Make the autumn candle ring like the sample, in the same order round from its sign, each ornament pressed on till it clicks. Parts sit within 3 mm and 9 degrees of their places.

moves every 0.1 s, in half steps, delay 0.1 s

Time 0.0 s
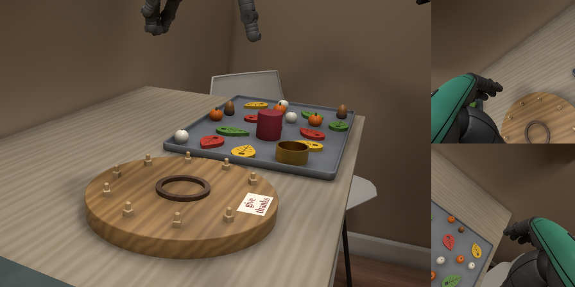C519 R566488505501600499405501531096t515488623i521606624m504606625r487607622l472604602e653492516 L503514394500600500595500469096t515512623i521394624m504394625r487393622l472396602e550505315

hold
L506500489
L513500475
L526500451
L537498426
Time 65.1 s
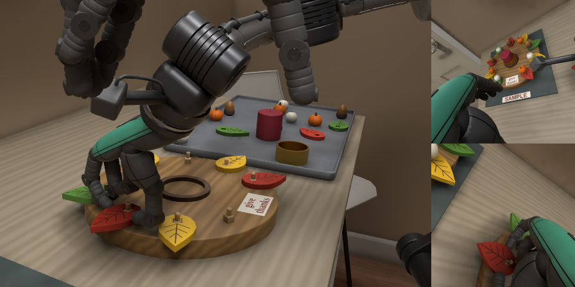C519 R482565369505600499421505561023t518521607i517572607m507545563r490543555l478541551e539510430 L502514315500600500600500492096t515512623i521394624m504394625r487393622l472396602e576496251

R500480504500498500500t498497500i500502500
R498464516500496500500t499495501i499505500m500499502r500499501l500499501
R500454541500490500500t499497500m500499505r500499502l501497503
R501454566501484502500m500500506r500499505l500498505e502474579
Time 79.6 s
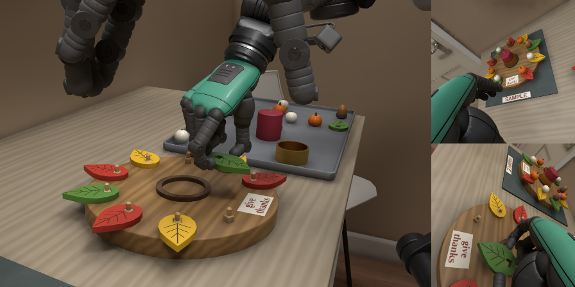C519 R509557388502600501432502426022t516521606i517571607m507545563r490543556l478541551e560502483 L502514315500600500600500492096t515512623i521394624m504394625r487393622l472396602e576496251

R495504414501518502500e447516429
R498508436501512502500
R499510461498508501500
R500508485
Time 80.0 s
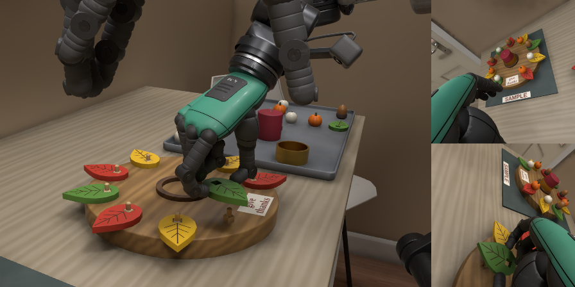C519 R508557370501600501424501435022t516521606i517571607m507545563r490543556l478541551e549506468 L502514315500600500600500492096t515512623i521394624m504394625r487393622l472396602e576496251

R500502496
hold
hold
R508504503502502499500
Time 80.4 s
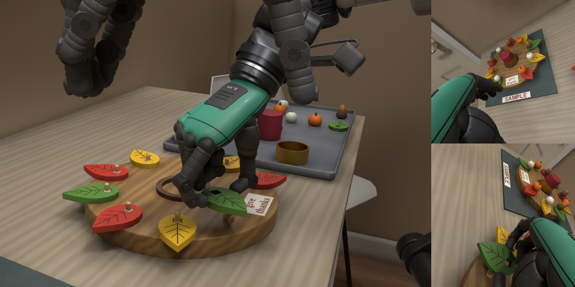C519 R508558368501600500423501436022t516521606i517571607m507545563r490543556l478541551e548507466 L502514315500600500600500492096t515512623i521394624m504394625r487393622l472396602e576496251

R517510504501504497500
R521514504501504497500
R519516503501504497500
R512516502
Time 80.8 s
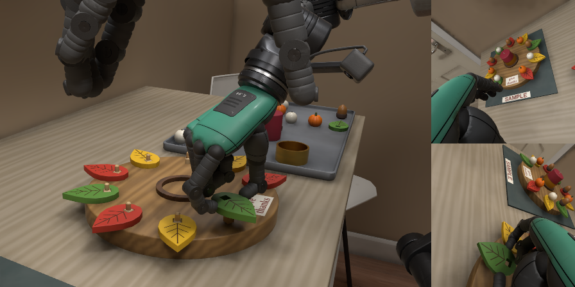C519 R511561368502600501421502438022t516521606i517571607m507545563r490543556l478541551e548508467 L502514315500600500600500492096t515512623i521394624m504394625r487393622l472396602e577496251

R504514500
hold
hold
hold
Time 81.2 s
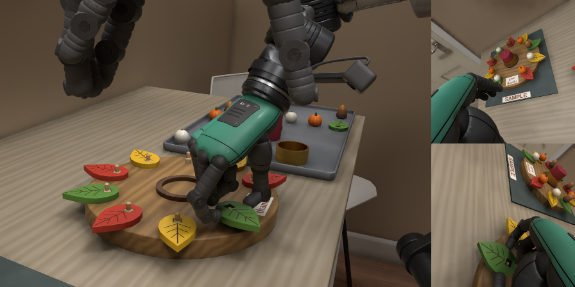C519 R512563368503600501421503439022t516521606i517571607m507545563r490543556l478541551e549509467 L502514315500600500600500492096t515512623i521394624m504394625r487393622l472396602e576496251

R500502500
R500504500
R502506499
R503506501
R501506502
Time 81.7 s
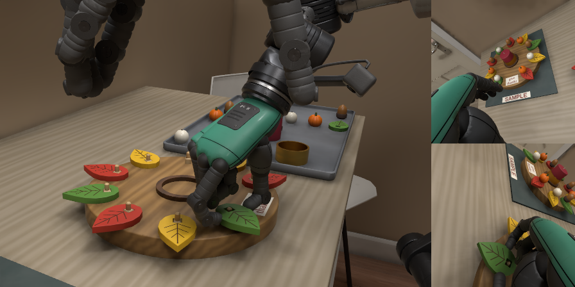C519 R512564368503600501421503439022t516521606i517571607m507545563r490543556l478541551e549510466 L502514315500600500600500492096t515512623i521394624m504394625r487393622l472396602e576496251

hold
hold
hold
R500504500
R500508500t502508498i501492498
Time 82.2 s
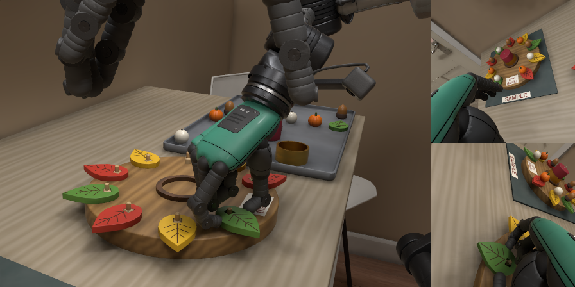C519 R512565369503600501421503439022t516521606i517571608m507545563r490543556l478541551e549510467 L502514315500600500600500492096t515512623i521394624m504394625r487393622l472396602e576496251

R500506500t500503499i500497499
R500502500t500499500i500501500
R501502502
R501496502t499498500i500502500
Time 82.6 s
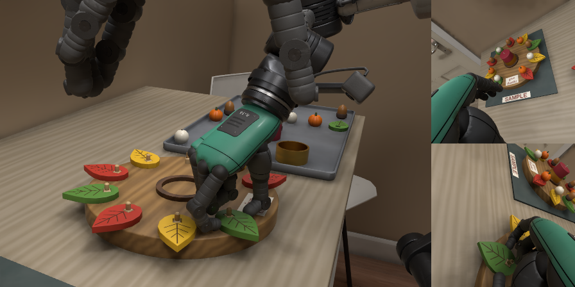C519 R512566369503600501421503439023t516521607i517572607m507545563r490543556l478541551e549511466 L502514315500600500600500492096t515512623i521394624m504394625r487393622l472396602e576496251

R500480500t498497500i500502500
R499462498t499495501i499505500m500500502r500499501l500499501
R499456498t500497500m500499506r500499502l500499504e492474501
R500462500m500498507r500498506l500499503
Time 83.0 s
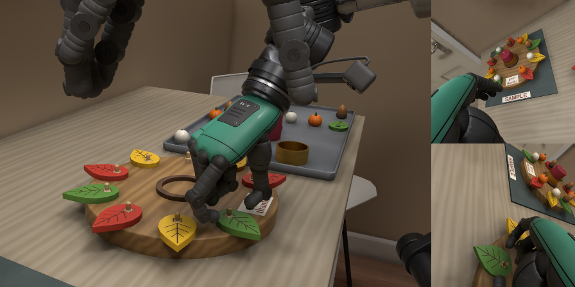C519 R512562369503600501421503439028t515517607i517576607m507544563r490543556l478541551e549509467 L502514315501600500600500492096t515512623i521394624m504394625r487393622l472396602e576496251

R500476500m500499507r500499504l501499506
Rm500500505r500497504l501499504
Rr500498503l501499504
Rm500501502r500499503l500500502
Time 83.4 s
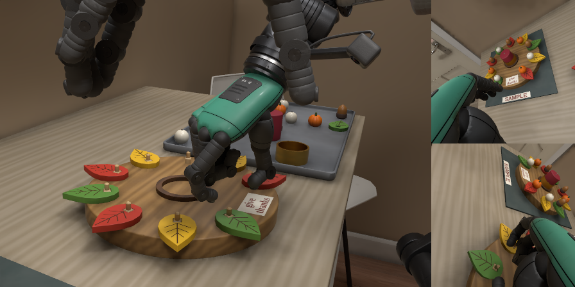C519 R512557368503600501421503439030t515516607i516578607m507543572r490540562l479539557e548506467 L502514315500600500600500492096t515512623i521394624m504394625r487393622l472396602e576496251

Rt501500500
Rt514506503i500508504m499500506r500500502
Rt538525502i501527508m498510531r499500517l500499506
Rt550545491i503551498m497553551r496526549l497508530
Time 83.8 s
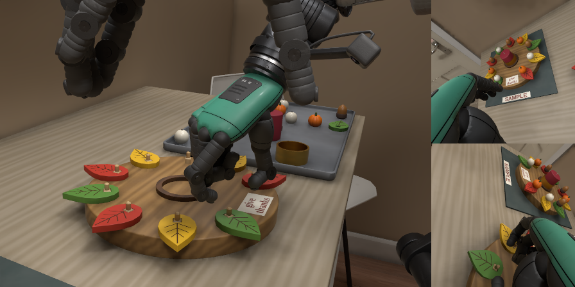C519 R512557368503600501421503439030t520517608i516581609m506543576r490539565l478539559e548506467 L502514315500600500600500492096t515512623i521394624m504394625r487393622l472396602e576496251

Rt538560475i509551486m498597528r493578547l487542543
Rt508561467i508532484m500595492r493598515l480575523
Rt491544472i507513489r496572485l483568497
Rt484523486i503503497m501511492l495532489
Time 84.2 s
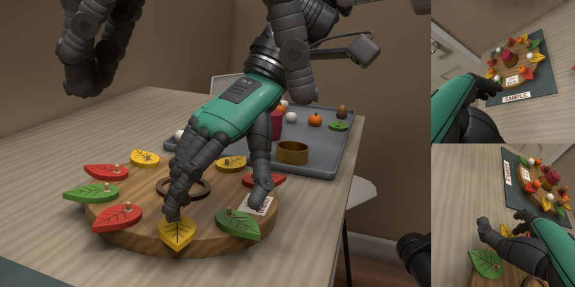C519 R512557368503600501421503439041t574580587i523639602m503634618r483611619l465581605e548506467 L502514315500600500600500492096t515512623i521394624m504394625r487393622l472396602e576496251

Rt490504500i498490510m500492507r500509492l500509493
Rt494488510i492461526m499452521r501482512l501495503
Rt490472514i491429528m500411499r504429514l506462511
Rt479461509i496423513m502413465r507405480l515430492
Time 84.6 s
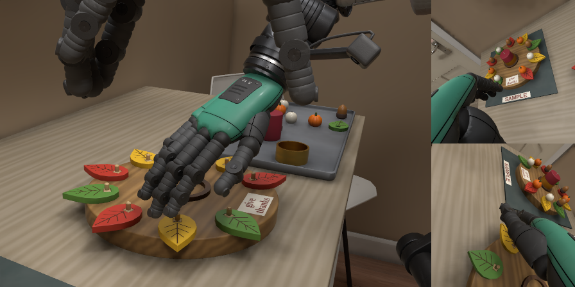C519 R512557368503600501421503439016t557598579i522627612m504631619r483636605l460614593e548506467 L502514315500600500600500492096t515512623i521394624m504394625r487393622l472396602e576496251

Rt468456497i499449501m503450450r506429452l516436465
Rt476471494i500480497r503473455l505466462
Rt486485496i500494498l505493478
Rt495497496i501496499m500499496r500500493l503500493
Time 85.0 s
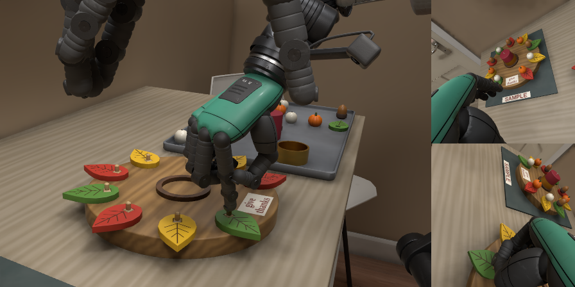C519 R512557368503600501421503439000t529550585i516552626m506544578r490540573l475538569e548506467 L502514315500600500600500492096t515512623i521394624m504394625r487393622l472396602e576496251

R500498500t498497497l501500495
R500488500t498498499l501501496
R500474500t499499499
R500454500t499500499
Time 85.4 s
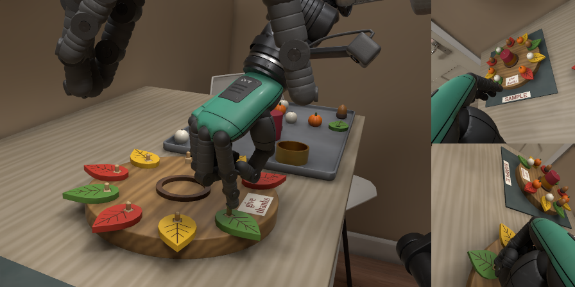C519 R512556368503600501421503439000t523544581i517548625m506543574r490540567l478538560e548506467 L502514315500600500600500492096t515512623i521394624m504394625r487393622l472396602e576496251

R500436500t499500499
R500428500
R500432500
R500446500
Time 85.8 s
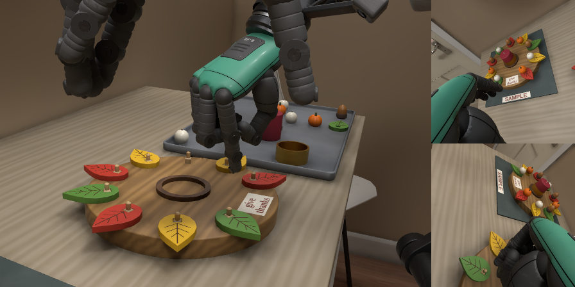C519 R512544369503600501421503439000t521544581i517548625m506543574r490540567l478539560e547501467 L502514315500600500600500492096t515512623i521394624m504394625r487393622l472396602e576496251

R500464500e495476498
R500482500
hold
hold
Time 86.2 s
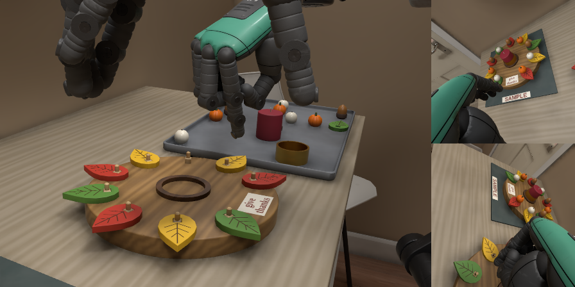C519 R512536368503600501421503439000t521544581i517548625m506543574r490540567l478539560e546496467 L502514315501600500600500492096t515512623i521394624m504394625r487393622l472396602e576496251

hold
R502500499
R504498498499500498500
R507496497497500497500e502510499
R509492496494498496500e504518498
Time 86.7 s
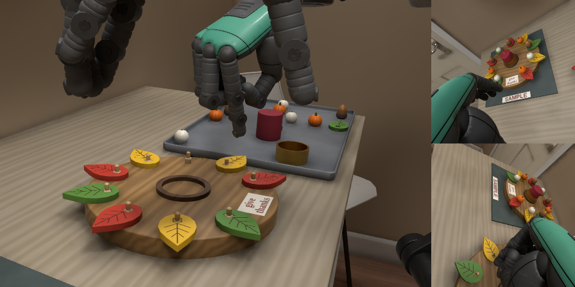C519 R513535368504600501421503439000t521544581i517548625m506543574r490540567l478539560e546496467 L502514315500600500600500492096t515512623i521394624m504394625r487393622l472396602e576496251

R515490494493498494500e504522500
R518486492491496493500e504526500
R520482492488496492500e507532501
R522480495487496490500e510538503
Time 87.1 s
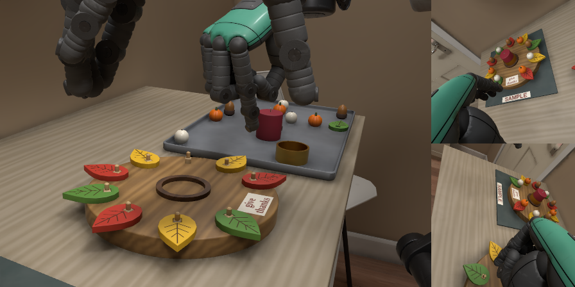C519 R516533366508600495423503437000t521544581i517548625m506543574r490540567l478539560e547501467 L502514315501600500600500492096t515512623i521394624m504394625r487393622l472396602e576496251

R523474497487496488500e512540502
R524472501484496487500e516548502
R525470507482496488500e522554502
R523470514479496487500e528558504
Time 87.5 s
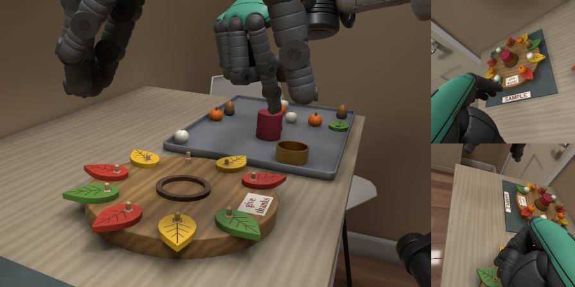C519 R522527366517597484425502434000t521544581i517548625m506543574r490540567l478539560e549510467 L502514315500600500600500492096t515512623i521394624m504394625r487393622l472396602e576496251

R520470522479496487500e530558505
R517472530479498487500e536560503
R514472540479498487500e542560502
R516476550479500487500e549560504
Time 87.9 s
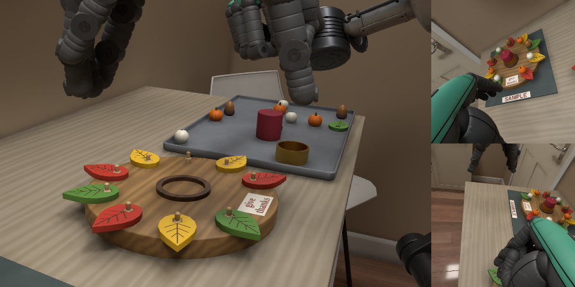C519 R526521371526592470426499433000t521544581i517548625m506543574r490540567l478539560e556522468 L502514315500600500600500492096t515512623i521394624m504394625r487393622l472396602e576496251

R514482559479502487500e556560505
R513488568480504489500e561558505
R514494576483504490500e568554507
R517502584485506491500e574550506
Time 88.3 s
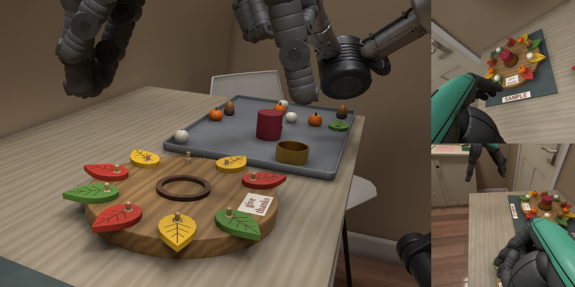C519 R529517383533583455425494434000t521544581i517548625m506543574r490540567l478539560e568535470 L502514315501600500600499492096t515512623i521394624m504394625r487393622l472396602e577496251

R521508589486508493500e580544506
R529516592488510492500e587540505
R534520594492510492500e587532505
R541524594497510493500e589522507
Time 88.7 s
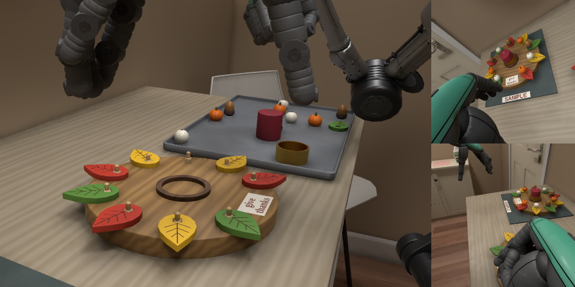C519 R535519402534576445420492441000t521544581i517548625m506543574r490540567l478539560e586545471 L502514315501600500600500492096t515512623i521394624m504394625r487393622l472396602e576496251

R546526591501510493500e592514508
R554526590504510494500e594504507
R559526586507510495500e593498505
R552524578505510502500e592496499
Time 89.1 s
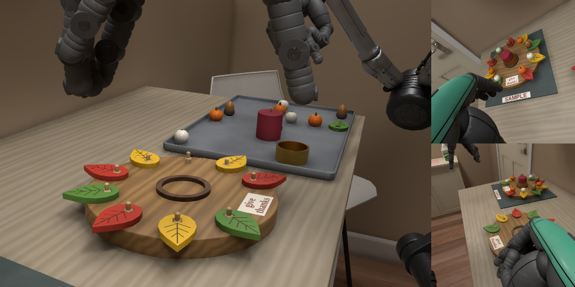C519 R545524422532575442415495448000t521544581i517548625m506543574r490540567l478539560e606549472 L502514315500600500600500492096t515512623i521394624m504394625r487393622l472396602e577496251

R534520572500512515500e593500484
R520520574496516528500e595500468
R516522580499522535500e595496459
R521524587506526536500e593488453
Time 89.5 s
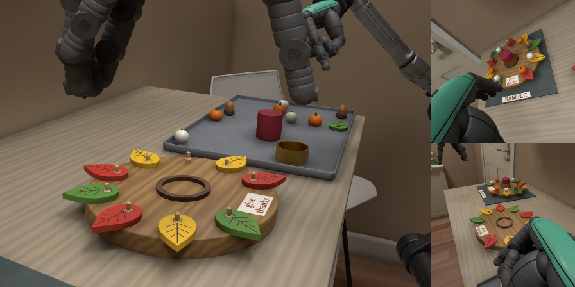C519 R551529438514578439411483458000t521544581i517548625m506543574r490540567l478539560e627549468 L502514315501600500600500492096t515512623i521394624m504394625r487393622l472396602e577496251

R526524591515526531500e589482455
R533522590520526527500e584474457
R540520587524526522500e578470457
R546516585529526518500e571466458
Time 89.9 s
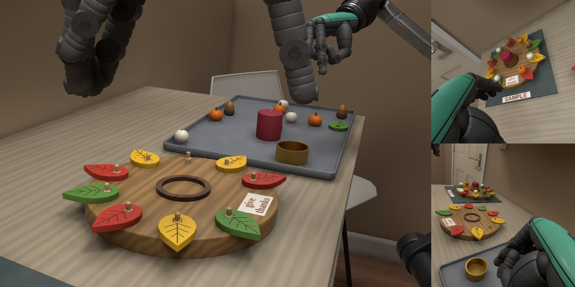C519 R556534457484584447410465473000t521544581i517548625m506543574r490540567l478539560e646545458 L502514315500600500600500492096t515512623i521394624m504394625r487393622l472396602e577496251

R549512577531522513500e562464462
R550508570531518507500e554462467
R547502563530516505500e544464471
R544498553528514504500e537468474
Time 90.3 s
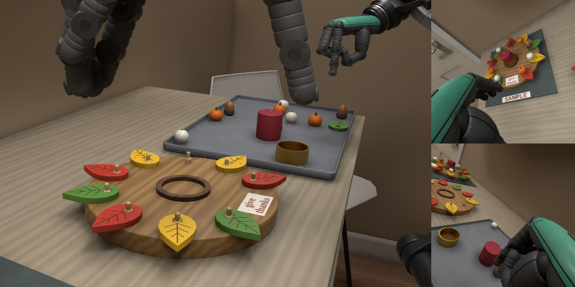C519 R566536474469590471410462479000t521544581i517548625m506543574r490540567l478539560e660538450 L502514315500600500600500492096t515512623i521394624m504394625r487393622l472396602e576496251

R537498543524512501500e530470479
R529498534519508499500e522476485
R523496525513504499500e515484489
R515498515508502499500e510490494
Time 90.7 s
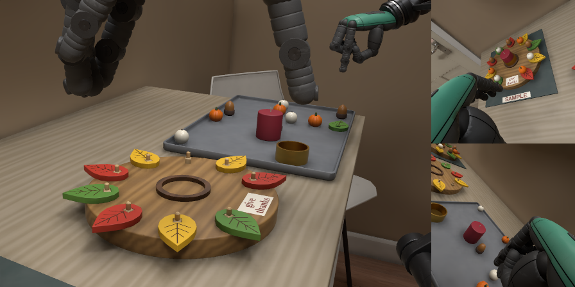C519 R573536484466593488409465480000t521544581i517548625m506543574r490540567l478539560e667531445 L502514315500600500600500492096t515512623i521394624m504394625r487393622l472396602e576496251

R507500506504502500500
hold
hold
hold
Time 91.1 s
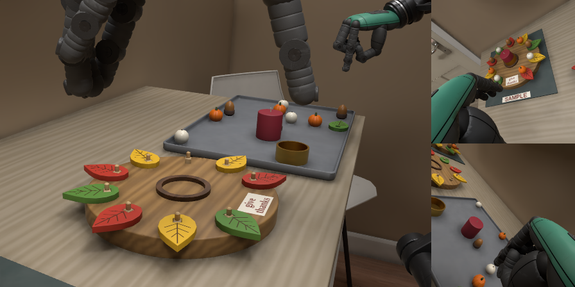C519 R575536485466594491408465480000t521544581i517548625m506543574r490540567l478539560e668530444 L502514315500600500600500492096t515512623i521394624m504394625r487393622l472396602e576496251

R500512500
R500526500
R501546502
R501564502499500498500
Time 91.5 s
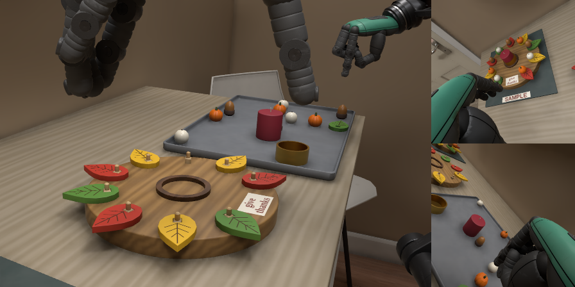C519 R574540485466594491408465480000t521544581i517548625m506543574r490540567l478539560e668531442 L502514315500600500600500492096t515512623i521394624m504394625r487393622l472396602e577496251

R502574499
R502570499
R500554500
R500534500
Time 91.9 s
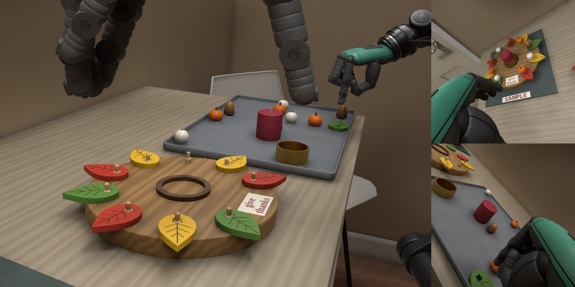C519 R575555485466594491408465481000t521544581i517548625m506543574r490540567l478539560e666534437 L502514315500600500600500492096t515512623i521394624m504394625r487393622l472396602e577496251

R502516499
hold
R500500500
hold
R500502500
R498512501
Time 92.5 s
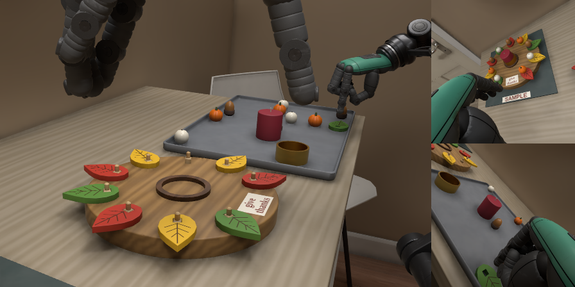C519 R575558485466594491408465481000t521544581i517548625m506543574r490540567l478539560e666535435 L502514315500600500600500492096t515512623i521394624m504394625r487393622l472396602e577496251

R498522501
R498526501
R498524501
R500520500
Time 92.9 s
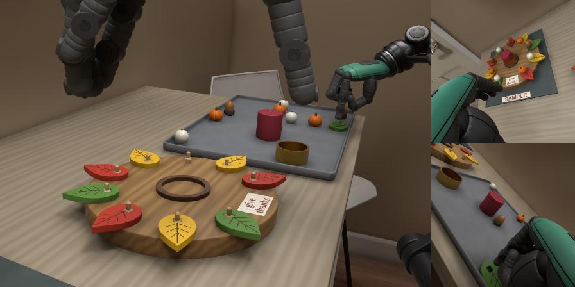C519 R574562485466594491408465481000t521544581i517548625m506543574r490540567l478539560e665536435 L502514315500600500600500492096t515512623i521394624m504394625r487393622l472396602e577496251

R500518500
R500510500
hold
hold
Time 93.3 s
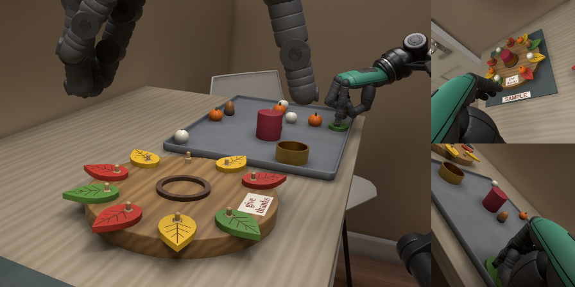C519 R574565485466594491408465481000t521544581i517548625m506543574r490540567l478539560e664537434 L502514315500600500600500492096t515512623i521394624m504394625r487393622l472396602e577496251

R499502507
R496502517
R493502531i499500500
R493502540
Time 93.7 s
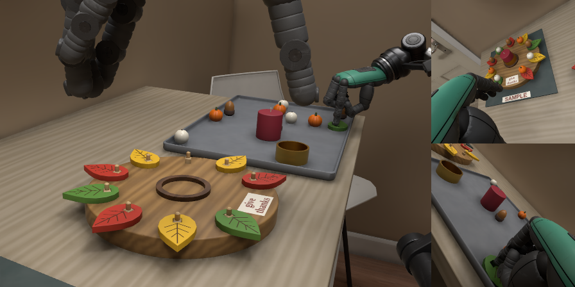C519 R573565487466594491408465481000t521544581i517548625m506543574r490540567l478539560e664537435 L502514315500600500600500492096t515512623i521394624m504394625r487393622l472396602e577496251

R491502542
R490502543
R490502545
R490502545
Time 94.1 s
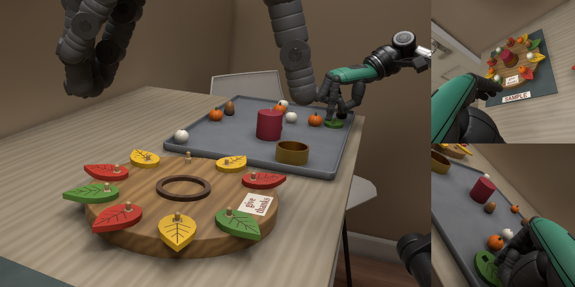C519 R571565496466594490408465480000t521544581i517548625m506543574r490540567l478539560e661538443 L502514315500600500600500492096t515512623i521394624m504394625r487393622l472396602e577496251

R492502544i500499500
R491502542
R492500538502500499500
R492498534
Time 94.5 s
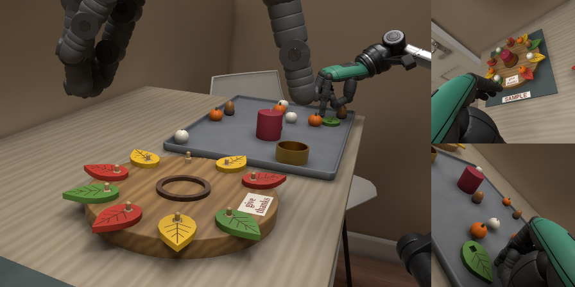C519 R570565505466594490408465481000t521544581i517547624m506543574r490540567l478539560e658539451 L502514315500600500600500492096t515512623i521394624m504394625r487393622l472396602e577496251

R495498519
R499498507
hold
hold
R500488500e506492504
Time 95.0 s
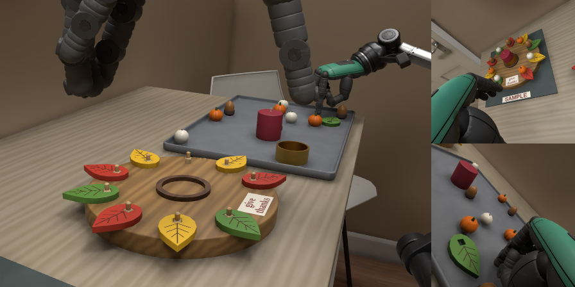C519 R569565509466594491408465480000t521544581i517547624m506543574r490540567l478539560e656539455 L502514315500600500600500492096t515512623i521394624m504394625r487393622l472396602e577496251

R500472500
R500454500
R499444498
R500448500
